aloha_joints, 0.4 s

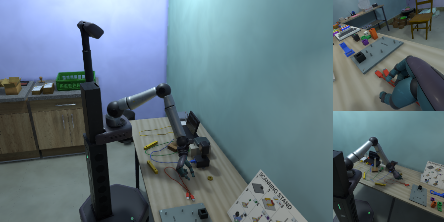R joints 31 65 -23 90 104 -39 30, 321 -549 69, 23 -75 -62, -96 -29 0, 14, tips 15 26 125, 15 67 126, 7 43 73, -10 41 65, -21 39 59. Torso joints 675. Base. Camera -429 -1578 1096, 44 79 -43, 88 -48 2
[0.540, 1.137, -0.405, 1.568, 1.817, -0.681, 0.528, 0.14, 0.015, 0.026, 0.125, 0.015, 0.067, 0.126, 0.007, 0.043, 0.073, -0.010, 0.041, 0.065, -0.021, 0.039, 0.059, 0.675, 0.000, 0.000, 0.000]

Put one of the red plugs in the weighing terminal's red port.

[0.774, 1.243, -0.249, 1.205, 2.150, -0.958, 0.157, 0.14, 0.015, 0.027, 0.124, 0.015, 0.066, 0.125, 0.007, 0.043, 0.073, -0.010, 0.040, 0.066, -0.021, 0.039, 0.059, 0.675, 0.000, 0.000, 0.000]
